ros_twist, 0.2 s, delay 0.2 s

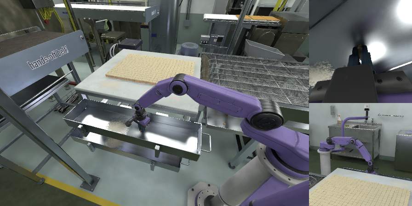R 517 336 752, 0 0 -100, -91 -42 0, 9. Camera 53 500 1432, 64 -35 -68, -48 -88 0

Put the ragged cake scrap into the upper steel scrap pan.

twist: {linear: {x: 0.000, y: 0.000, z: 0.000}, angular: {x: 0.00, y: 0.00, z: 0.00}}
gripper: {position: 0.038}
